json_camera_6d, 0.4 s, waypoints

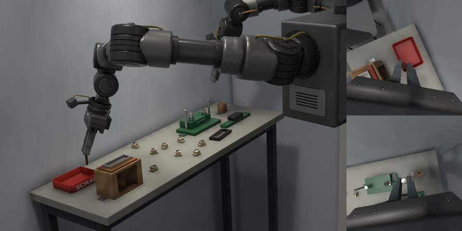R 159 -146 2221, -24 83 50, 58 -29 76, 14. L -258 101 1712, -30 93 20, -25 -28 93, 14. Camera 712, -7 -95 -31
{"right": {"position": [0.159, -0.146, 2.221], "rotation": [-0.774, -0.477, 0.416, 0.585, -0.288, 0.758], "gripper": 0.014}, "left": {"position": [-0.258, 0.101, 1.712], "rotation": [-0.919, -0.230, -0.320, -0.253, -0.277, 0.927], "gripper": 0.014}}

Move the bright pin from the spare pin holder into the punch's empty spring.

{"right": {"position": [0.114, -0.101, 2.155], "rotation": [-0.843, -0.437, 0.313, 0.467, -0.305, 0.830], "gripper": 0.000}, "left": {"position": [-0.258, 0.101, 1.712], "rotation": [-0.919, -0.229, -0.319, -0.253, -0.278, 0.927], "gripper": 0.000}}
